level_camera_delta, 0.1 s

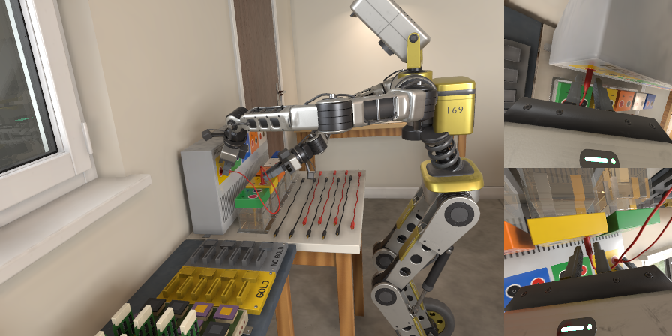R 3 436 1337, -90 43 -13, 14 0 -99, 22. L -120 363 1234, -30 82 49, 27 -42 87, 22. Base. Camera 579, -3 29 96, 99 11 0

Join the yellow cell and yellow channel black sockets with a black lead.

R531489513504498496500 L522482485498494499500 B500500500
